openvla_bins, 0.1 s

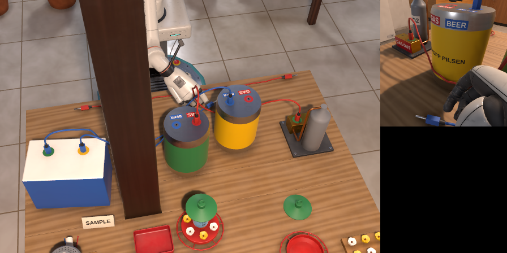R 46 -131 1984, 40 27 87, 55 69 -47, 18, tips 25 39 155, 24 94 157, 9 62 105, -15 57 94, -30 56 84. Base. Camera 1563, 1 -61 -79

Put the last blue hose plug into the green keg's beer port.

132 135 132 124 123 126 32 128 128 128 128 128 128 128 128 128 128 128 128 128 128 128 128 128 128
